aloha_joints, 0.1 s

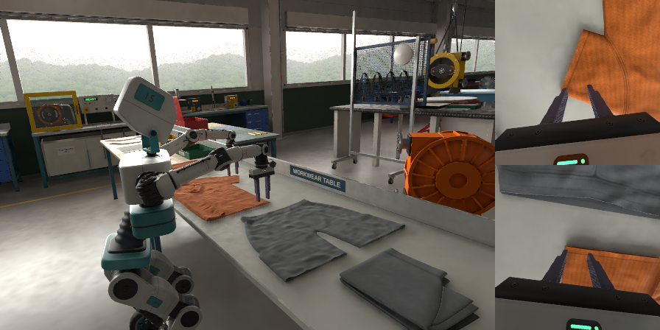R joints 106 -10 -123 35 -52 84 -67, 592 -3 833, 0 0 -100, -97 -24 0, 49. L joints -67 147 14 32 154 -81 -97, 575 523 833, 0 0 -100, -97 -24 0, 50. Torso joints 211. Base. Camera 70 -1451 1417, 29 92 -25, 95 -31 -5
[-1.165, 2.561, 0.253, 0.551, 2.683, -1.412, -1.697, 0.39, 1.850, -0.167, -2.149, 0.604, -0.902, 1.474, -1.161, 0.38, 0.211, 0.000, 0.000, 0.000]

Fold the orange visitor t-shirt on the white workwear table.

[-1.165, 2.554, 0.254, 0.574, 2.678, -1.390, -1.691, 0.39, 1.846, -0.157, -2.151, 0.630, -0.907, 1.455, -1.150, 0.38, 0.211, 0.000, 0.000, 0.000]
